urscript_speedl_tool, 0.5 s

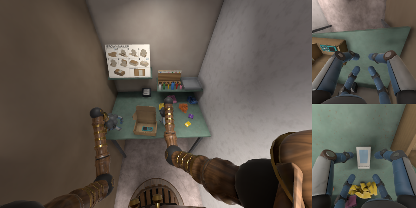R 106 916 634, 0 99 11, -71 -7 70, 92, tips 0 -56 179, 56 0 179, 0 56 179, -56 0 179. L -343 827 492, 19 95 24, -72 30 -62, 44, tips 0 32 179, 32 0 179, 0 -31 179, -32 0 179. Base. Head -8 47. Camera 973, 0 74 67, 100 0 0

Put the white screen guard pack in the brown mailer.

speedl(in_tool([0.006, -0.004, 0.069, 0.14, 0.14, 0.00]), a=5) # right
rq_move(153) # right
set_thumb([0.000, 0.015, 0.000]) # right
set_index([-0.014, 0.000, -0.002]) # right
set_middle([0.000, -0.017, 0.000]) # right
set_ring([0.014, 0.000, -0.002]) # right
speedl(in_tool([0.000, 0.000, 0.000, 0.00, 0.00, 0.00]), a=5) # left
rq_move(197) # left
set_thumb([0.000, 0.000, 0.000]) # left
set_index([0.000, 0.000, 0.000]) # left
set_middle([0.000, 0.000, 0.000]) # left
set_ring([0.000, 0.000, 0.000]) # left
set_base([0.000, 0.000, 0.000])
set_head([0.00, 0.00])
